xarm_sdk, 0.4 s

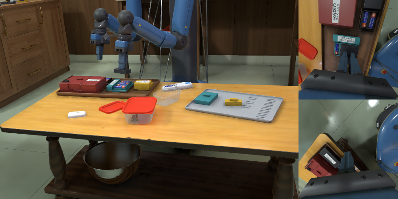R 409 -146 105, 21 4 -98, -98 0 -21, 0. L 466 125 110, 18 -3 -98, -88 -45 -14, 11. Base. Camera 1379 1317 505, -62 -70 -36, -73 68 -6
right.set_servo_cartesian([409.0, -145.8, 105.4, -168.1, 2.2, -89.8])
right.set_gripper_position(0)
left.set_servo_cartesian([466.1, 125.3, 109.6, -171.7, -6.2, -63.9])
left.set_gripper_position(98)
base.move(0.0, 0.0, 0.0)

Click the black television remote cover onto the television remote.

left.set_servo_cartesian([481.0, 14.6, 87.1, -178.4, -2.5, -61.3])
left.set_gripper_position(0)
base.move(0.0, 0.1, 0.0)
